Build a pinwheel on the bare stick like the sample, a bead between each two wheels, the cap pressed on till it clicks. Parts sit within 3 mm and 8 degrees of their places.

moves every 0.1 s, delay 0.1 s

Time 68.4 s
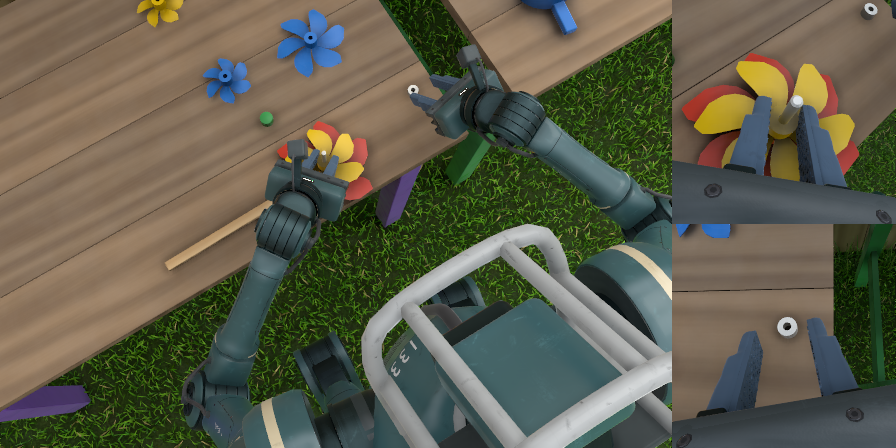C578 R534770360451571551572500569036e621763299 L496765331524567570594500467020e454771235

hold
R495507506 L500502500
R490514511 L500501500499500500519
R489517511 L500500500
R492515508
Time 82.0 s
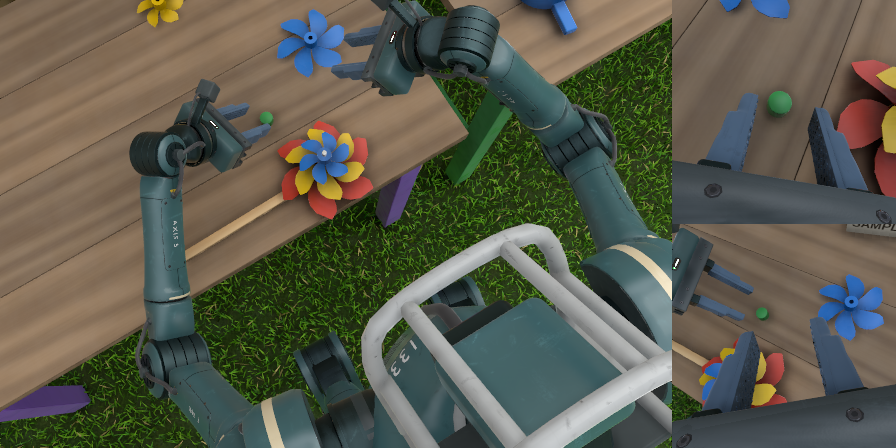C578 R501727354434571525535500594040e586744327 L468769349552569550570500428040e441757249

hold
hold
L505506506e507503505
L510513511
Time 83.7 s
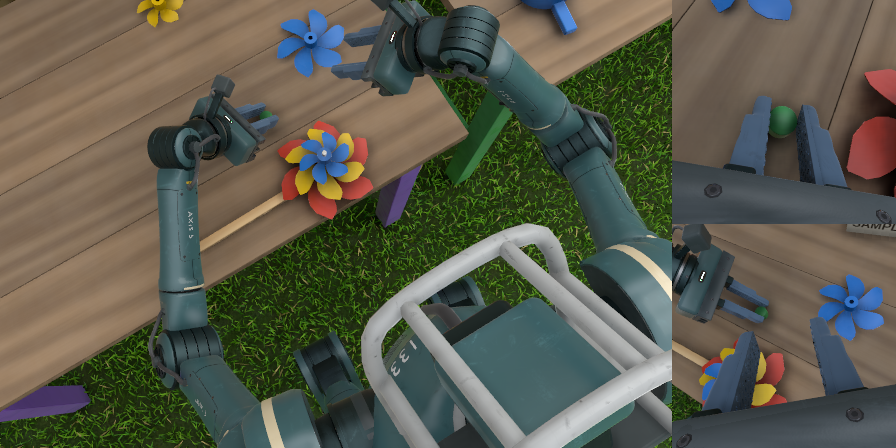C578 R501727354434571525535500594040e586744327 L472776353552569550570499428021e445759252

L503452495500489500500e496495502
L508451489500487501500e497497500
L514455481500487501500e498499499
L521470471499487500500e501506492
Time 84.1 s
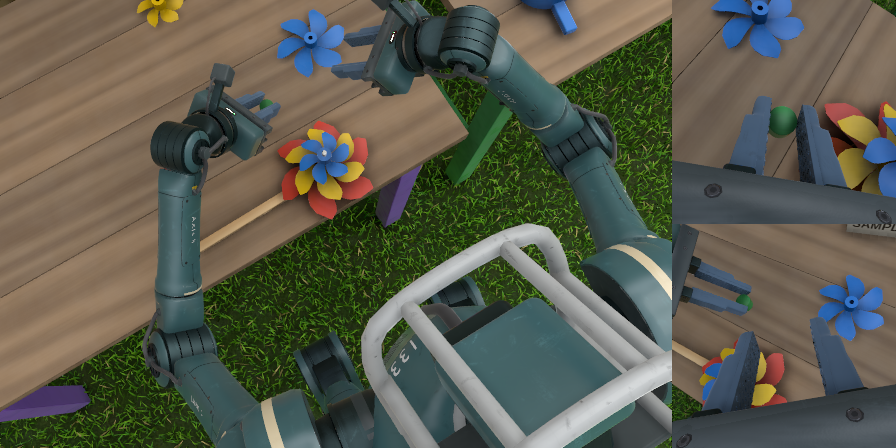C578 R501727354434571525535500594040e586744327 L475754349543569559581501441021e443757252

L526484463499486500500e505512486
L530493459499486500500e509516483
L530498460499487500500e511516485
L525502467499490500500e511513488
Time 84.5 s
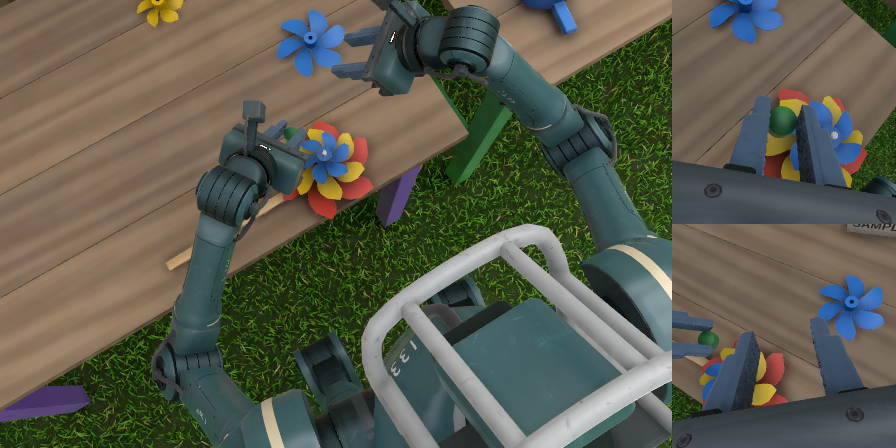C578 R501727354434571525535500594040e586744327 L485747333530569566591500459021e445761247

L517503476499493500500e509510492
L509502487
L504501496500499500500
hold
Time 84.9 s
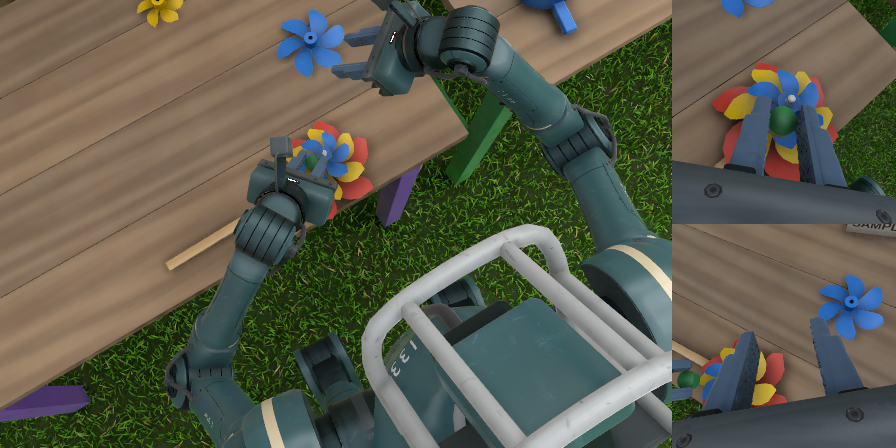C578 R501727354434571525535500594040e586744327 L491747324524569568594500467021e449765244

hold
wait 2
L503500507
L507501513
L509502513
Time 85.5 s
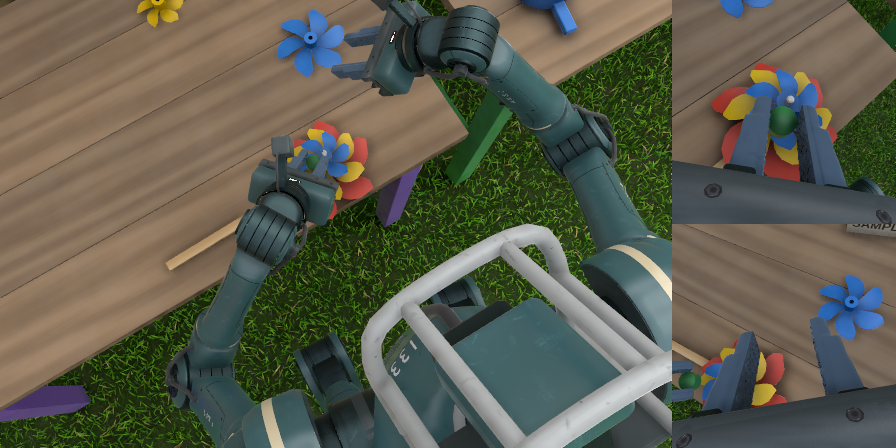C578 R501727354434571525535500594040e586744327 L492747325524569569595500467021e449765244

L507503510
L504504507
L502505504
L501505501
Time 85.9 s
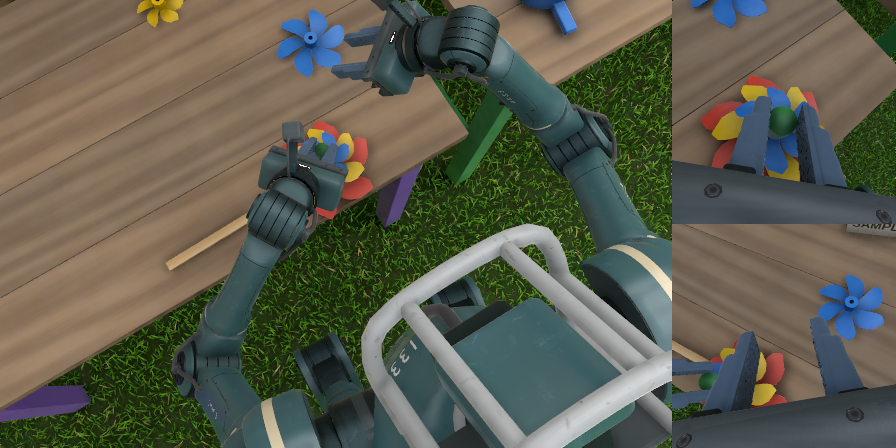C578 R501727354434571525535500594040e586744327 L495749330524569569594500467021e451765248

L501504501
L501504501
L501505501
L500506501
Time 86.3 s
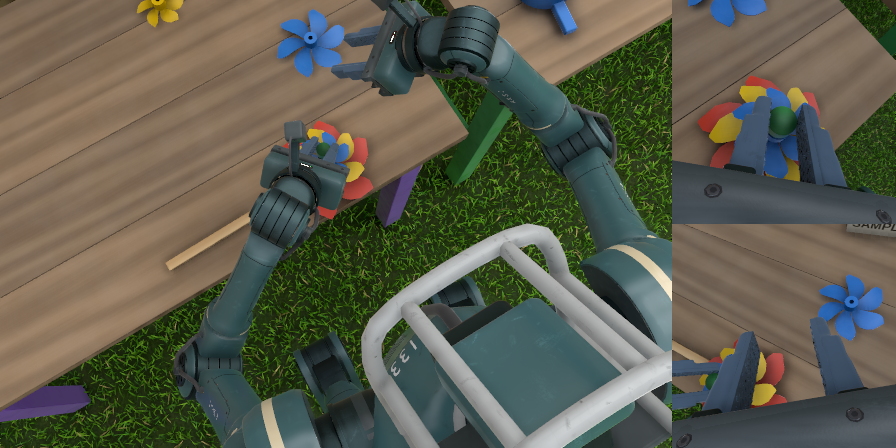C578 R501727354434571525535500594040e586744327 L496750330524569568594500467021e452766247

L500507501
L500504500
hold
hold
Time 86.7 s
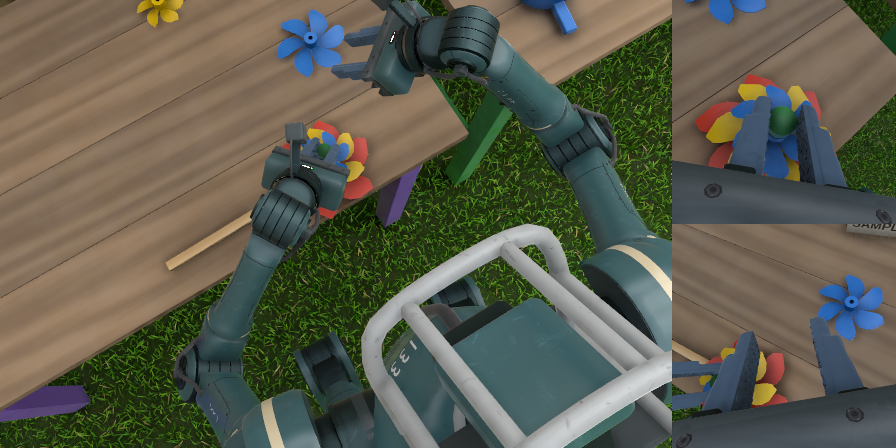C578 R501727354434571525535500594040e586744327 L496752331524569569594500467021e452766245

L500501500499500501510
L500500500499500501509
L500494501
L500489500
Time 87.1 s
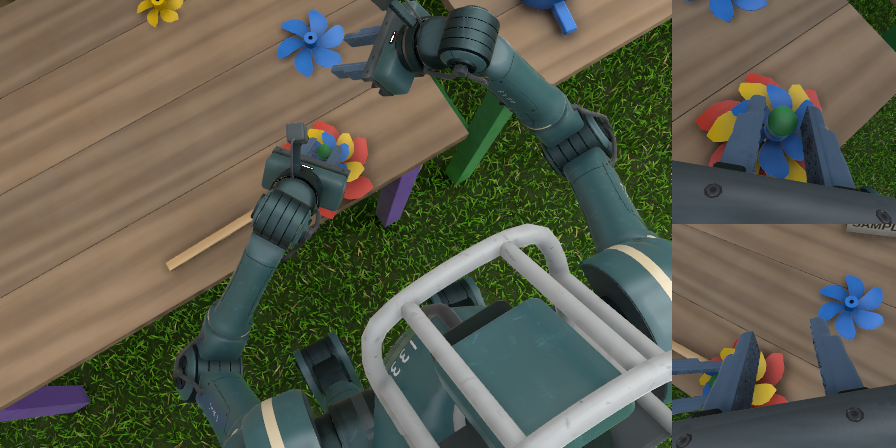C578 R501727354434571525535500594040e586744327 L496752331523569568594500467030e452766246

L500489500
L500493500500500500470
hold
L500501500
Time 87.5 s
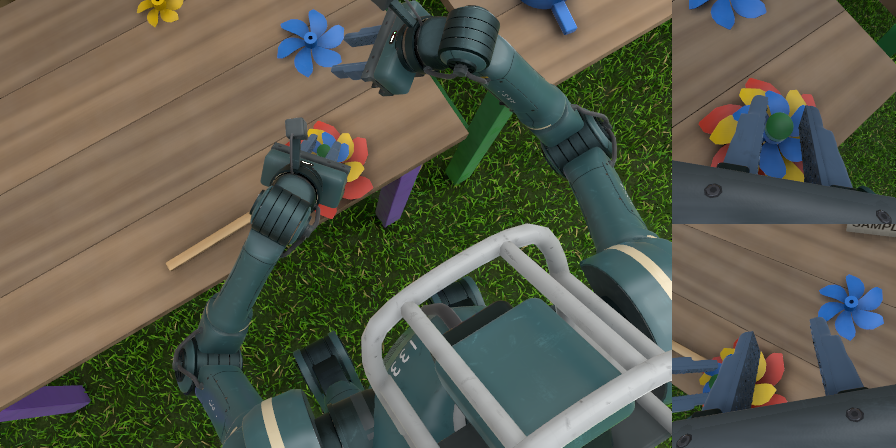C578 R501727354434571525535500594040e586744327 L496749331523569568594500467021e452765249

L500504500
L500505500
L500504500
hold
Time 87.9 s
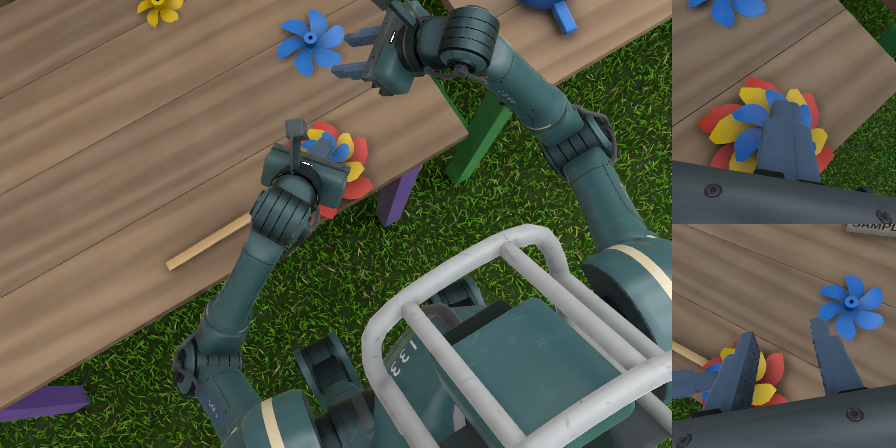C578 R501727354434571525535500594040e586744327 L496750331523569568594500467000e452765248

hold
L500505499
L500508499
L499511499
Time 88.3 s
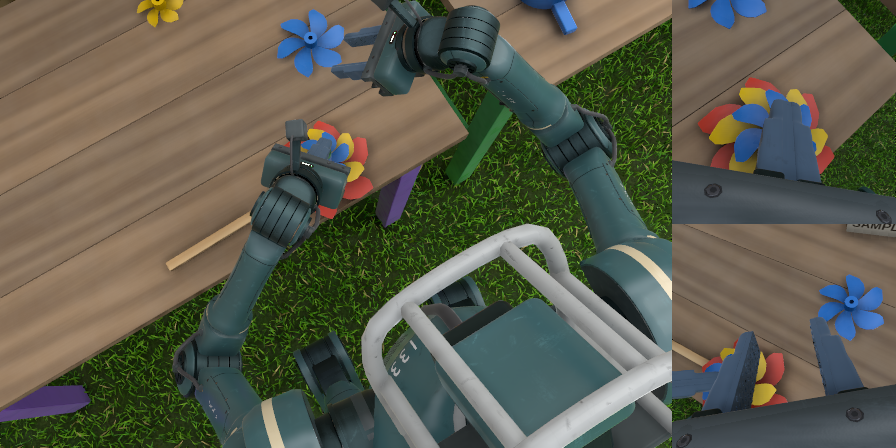C578 R501727354434571525535500594040e586744327 L496750331524569569594500467000e451765247

L499514499
L499515499
L499516499
hold
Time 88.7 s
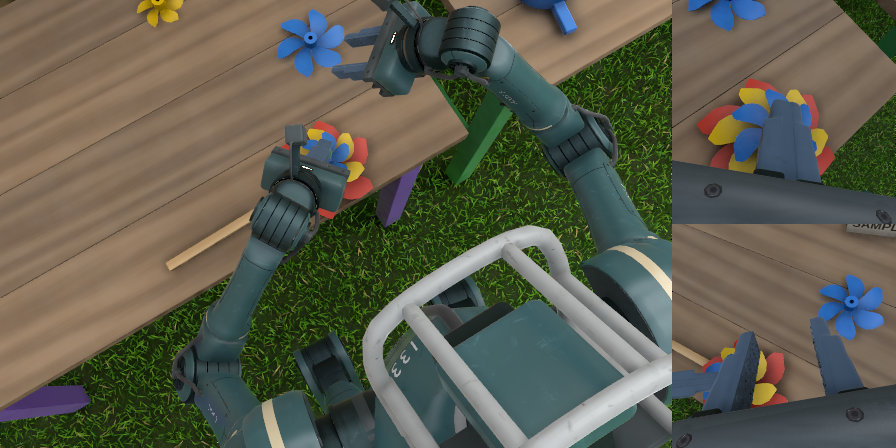C578 R501727353434571525535500594040e586744327 L496750330524567570594501467000e451766245

hold
L500510501
L500504501
L500500502e504498508
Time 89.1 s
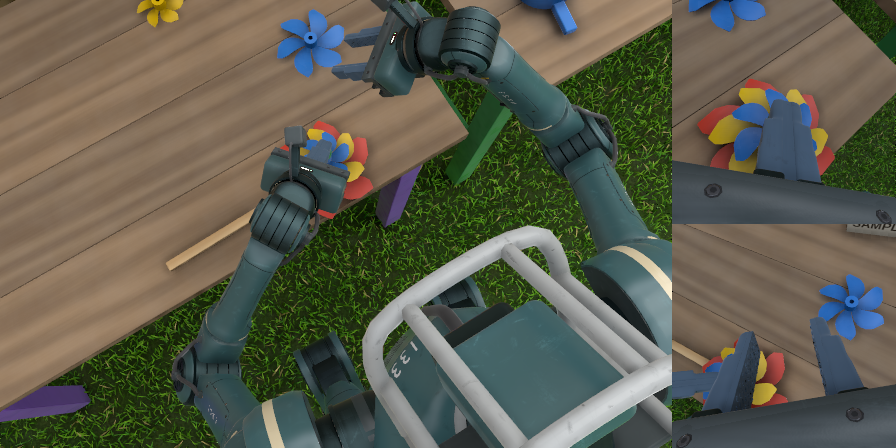C578 R501727353434571525535500594040e586744327 L496750330524567570594501467000e451766245

L500497501498500500536
L500496501
L500497500
L500499500
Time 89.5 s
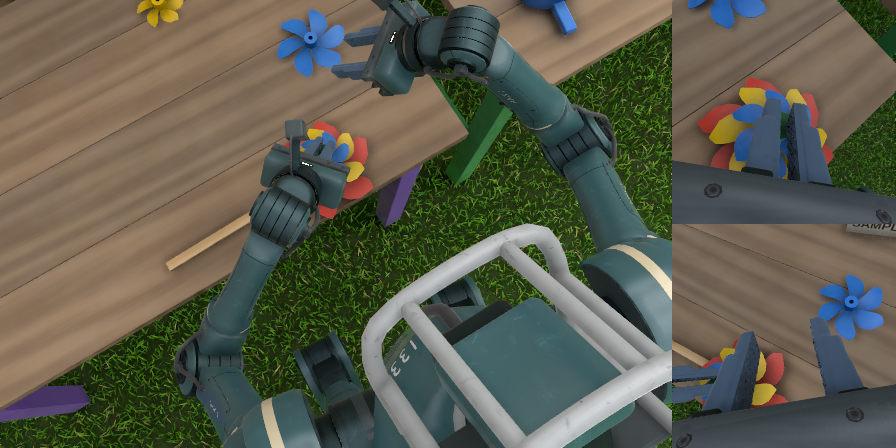C578 R501727354434571525535500594040e586744327 L496749331524569568594500467011e452765248

L500501500
L500506500
L500511500
L500511500
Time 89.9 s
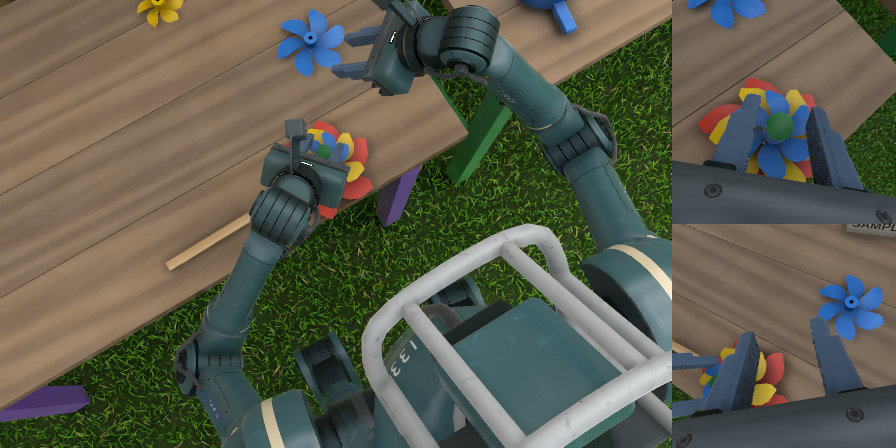C578 R501727354434571525535500594040e586744327 L496750331524569568594500467036e452765248

L500507500500500500464
L500504500
L500502500
L500501500
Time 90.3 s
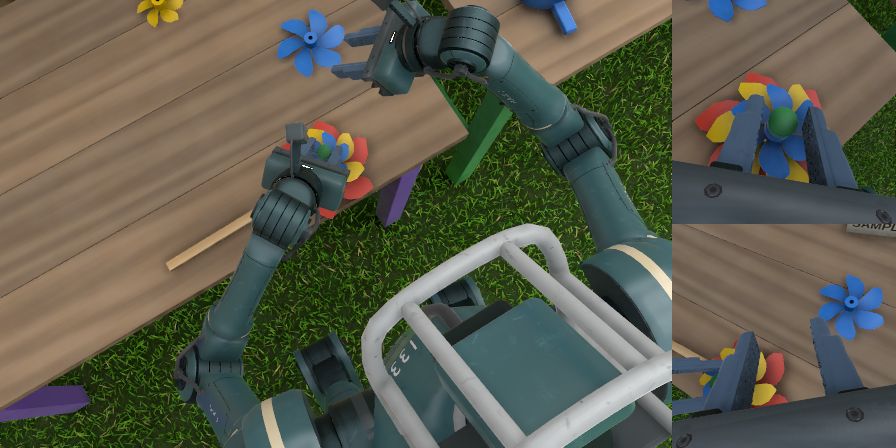C578 R501727354434571525535500594040e586744327 L496753331524569568594500467026e452766245

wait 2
L500500500
L500499500
L500497500
L500495500
